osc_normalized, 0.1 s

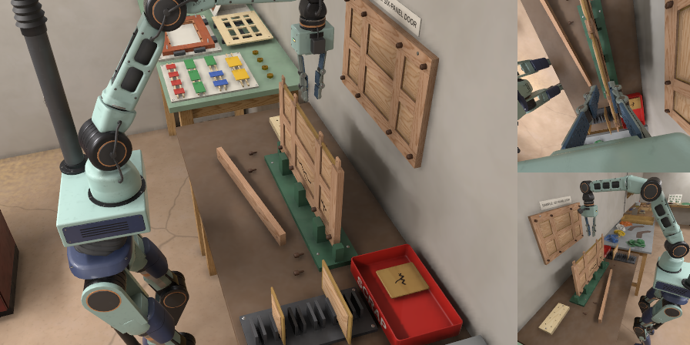R 575 61 1206, -1 -2 -100, 100 7 -1, 24. Base. Camera 199 -1180 1953, 14 77 -62, 98 -21 -5

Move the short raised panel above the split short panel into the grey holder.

[0.012, -0.142, -0.019, 0.000, 0.000, 0.000, 0.65, 0.000, 0.000, 0.000]
